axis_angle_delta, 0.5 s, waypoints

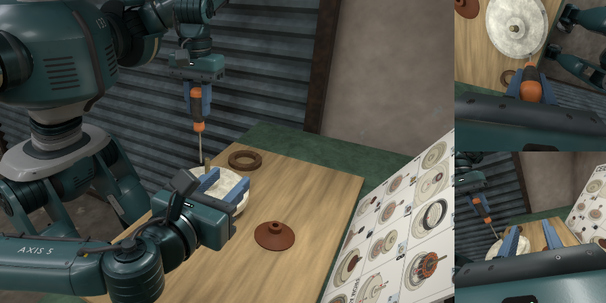R 541 -91 1022, -1 100 0, 100 1 0, 44. L 351 99 1039, 0 0 -100, -100 -9 0, 29. Base. Camera 759 -464 1318, -44 75 -49, 86 51 0

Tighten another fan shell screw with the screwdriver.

right position: 0.0 0.0 0.0
left position: -0.1 -0.1 0.0; rotation: -0.01 0.00 1.00 67.4; gripper: 0.0
